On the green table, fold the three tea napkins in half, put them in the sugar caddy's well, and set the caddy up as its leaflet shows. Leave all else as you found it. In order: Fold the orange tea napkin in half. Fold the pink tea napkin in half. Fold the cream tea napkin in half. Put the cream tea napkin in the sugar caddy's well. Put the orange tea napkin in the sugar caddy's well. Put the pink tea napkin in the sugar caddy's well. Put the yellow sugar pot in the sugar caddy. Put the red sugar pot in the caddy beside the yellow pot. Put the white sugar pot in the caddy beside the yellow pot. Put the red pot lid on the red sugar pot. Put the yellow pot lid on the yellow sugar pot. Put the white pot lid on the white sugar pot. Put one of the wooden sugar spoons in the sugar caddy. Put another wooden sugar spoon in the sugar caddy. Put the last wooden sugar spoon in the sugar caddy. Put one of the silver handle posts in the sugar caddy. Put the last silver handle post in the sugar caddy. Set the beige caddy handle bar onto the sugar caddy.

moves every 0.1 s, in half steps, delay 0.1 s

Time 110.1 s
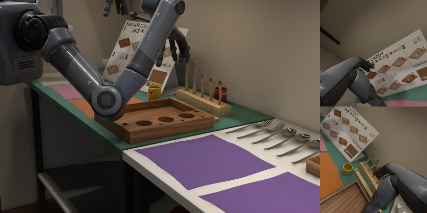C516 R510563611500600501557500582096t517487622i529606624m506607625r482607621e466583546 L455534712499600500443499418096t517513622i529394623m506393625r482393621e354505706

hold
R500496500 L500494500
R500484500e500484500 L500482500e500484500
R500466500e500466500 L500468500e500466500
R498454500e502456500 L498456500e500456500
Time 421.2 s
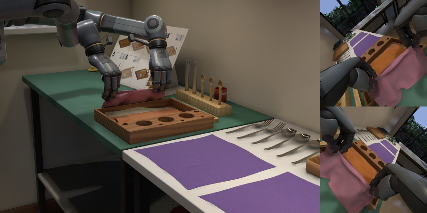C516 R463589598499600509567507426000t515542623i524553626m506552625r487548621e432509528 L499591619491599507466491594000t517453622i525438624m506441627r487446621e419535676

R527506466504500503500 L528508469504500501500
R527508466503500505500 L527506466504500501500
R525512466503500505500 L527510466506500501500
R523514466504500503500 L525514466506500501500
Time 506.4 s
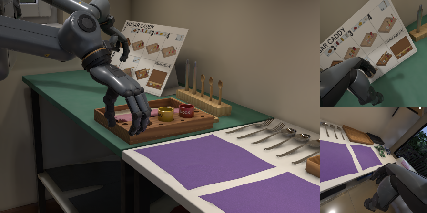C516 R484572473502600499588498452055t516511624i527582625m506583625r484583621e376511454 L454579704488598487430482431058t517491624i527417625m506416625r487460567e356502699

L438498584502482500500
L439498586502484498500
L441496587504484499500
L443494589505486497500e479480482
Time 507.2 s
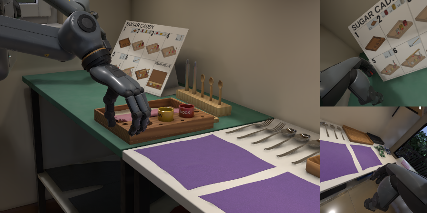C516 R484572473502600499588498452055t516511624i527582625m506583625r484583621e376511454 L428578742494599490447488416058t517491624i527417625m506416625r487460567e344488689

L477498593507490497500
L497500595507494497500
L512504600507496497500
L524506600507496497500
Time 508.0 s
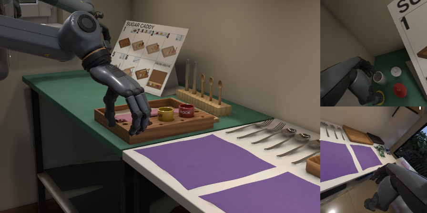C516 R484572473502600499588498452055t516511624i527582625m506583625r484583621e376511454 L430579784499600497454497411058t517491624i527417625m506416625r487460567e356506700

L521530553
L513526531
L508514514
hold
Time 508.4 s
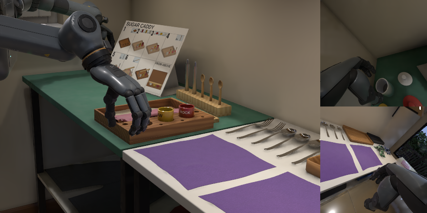C516 R484572473502600499588498452055t516511624i527582625m506583625r484583621e376511454 L434586795500600498455498411058t517491624i527417625m506416625r487460567e367519704

hold
L500500498502500500500
hold
hold
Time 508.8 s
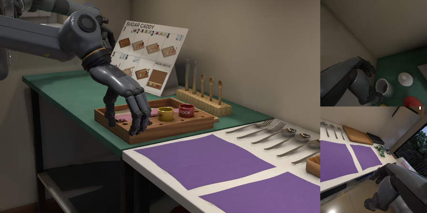C516 R484572473502600499588498452055t516511624i527582625m506583625r484583621e376511454 L434586794499600499454499411058t517491624i527417625m506416625r487460567e368520704

L500502500
L500508500
L500516502
L502522502
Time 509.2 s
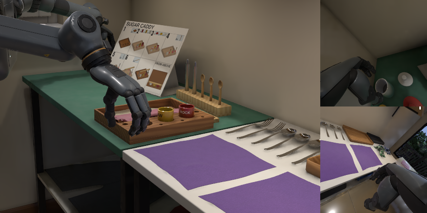C516 R484572473502600499588498452055t516511624i527582625m506583625r484583621e376511454 L434587795500600499454499411058t517491624i527417625m506416625r487460567e368520704

L502526500
L502530500t500499500
L500528500
L500528500i500501500m500501500
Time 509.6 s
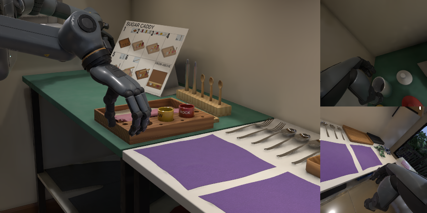C516 R484572473502600499588498452055t516511624i527582625m506583625r484583621e376511454 L434593795499600499454499411058t517490624i527417625m506416625r487460567e369523704

L500526500
L500524500
L500518500
L500512500
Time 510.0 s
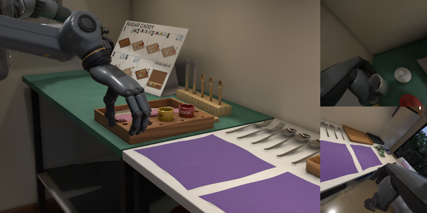C516 R484572473502600499588498452055t516511624i527582625m506583625r484583621e376511454 L434598795499600499454499411057t517490624i527417625m506417625r487460567e370526704

hold
hold
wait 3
L502500498
hold
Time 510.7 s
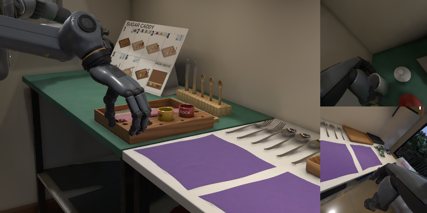C516 R484572473502600499588498452055t516511624i527582625m506583625r484583621e376511454 L434599795499600499454499411057t517490624i527417625m506417625r487460567e371527704

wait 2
Lt500495500i500505500m500505500
hold
Li500505500m500505500
Lt500496500i500505500m500506500
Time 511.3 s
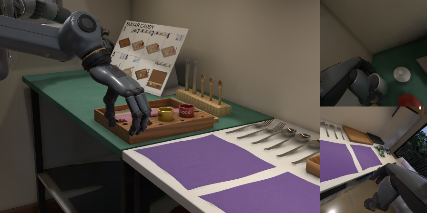C516 R484572473502600499588498452055t516511624i527582625m506583625r484583621e376511454 L435599795499600499454499411050t517487624i526421625m506421625r487460567e371527704

Lt500496500i500505500m500506500
Lt500501500i500505500m500500499
Lt500495499i500501500m500502499
Lt501486498i500504499m500506498r500500497
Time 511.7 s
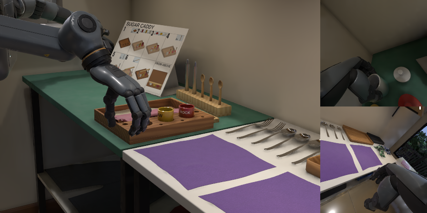C516 R484572473502600499588498452055t516511624i527582625m506583625r484583621e376511454 L435599795500600499454499411045t517486624i526425625m506424625r487460567e371527704

Lt502478496i499507498m500510497
Lt502479496i499509498m500510497r500500497
Lt502478496i499511498m500512497r500500497
Lr500500497
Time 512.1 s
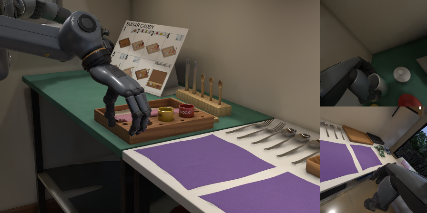C516 R484572473502600499588498452055t516511624i527582625m506583625r484583621e376511454 L435599795499600499454499411042t517483623i526425624m506424624r487460564e371527704

Lr500500497
Lr500500497
hold
Lr500499497
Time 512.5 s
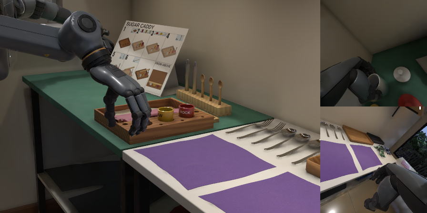C516 R484572473502600499588498452055t516511624i527582625m506583625r484583621e376511454 L435599795499600499454499411042t517484623i526426624m506425624r487460560e371527704

hold
L500492500
L500478500r500499499
L498454498
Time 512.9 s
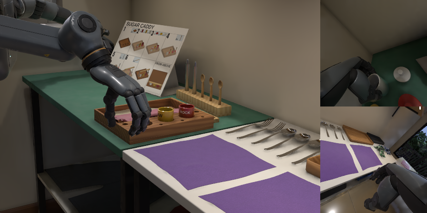C516 R484572473502600499588498452055t516511624i527582625m506583625r484583621e376511454 L435599795499600499454499411042t517484623i526426624m506425624r487459557e371527704

L497430493
L491418480
L483424458
L477444437498500500500
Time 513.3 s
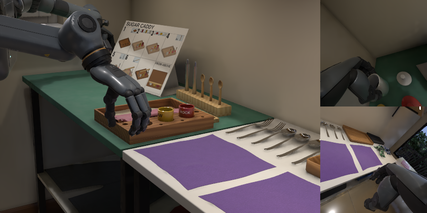C516 R484572473502600499588498452055t516511624i527582625m506583625r484583621e376511454 L434586793500600500455499411042t517484623i526426624m506425624r487458557e365518704

L474468418496502501500
L474488408493502503500
L473496404493502503500
L473500404493504505500e460440464
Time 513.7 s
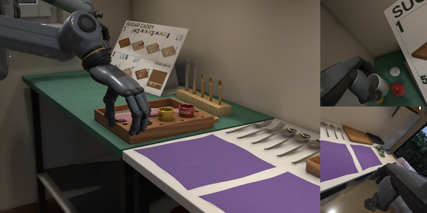C516 R484572473502600499588498452055t516511624i527582625m506583625r484583621e376511454 L429578777499600498454498411042t517484623i526426624m506425624r486458557e353501698

L473500402491504504500e462450465
L483500403491504502500
L497502406493506503500
L519504408493508505500
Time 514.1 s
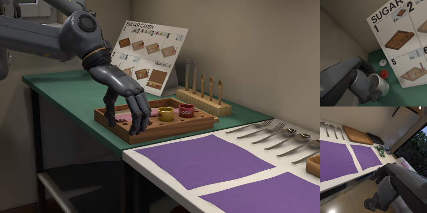C516 R484572473502600499588498452055t516511624i527582625m506583625r484583621e376511454 L424577756496600494452493413042t517484623i526426624m506425624r486458557e345489690

L541504412493510505500
L552506414493512505500
L554506416493512503500
L552504416493512503500
